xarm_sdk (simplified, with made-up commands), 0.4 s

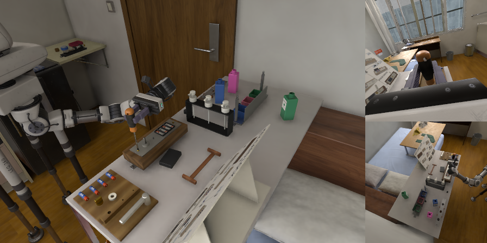R 750 26 202, -16 -98 -7, -99 16 1, 31. Base. Camera 1209 -538 679, -34 73 -59, 93 37 -7
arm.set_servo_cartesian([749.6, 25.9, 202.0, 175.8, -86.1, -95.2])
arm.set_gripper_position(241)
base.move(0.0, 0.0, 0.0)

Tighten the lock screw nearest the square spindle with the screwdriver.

arm.set_servo_cartesian([748.5, 25.4, 208.0, 178.0, -86.2, -91.5])
arm.set_gripper_position(7)
base.move(0.1, 0.1, 0.0)
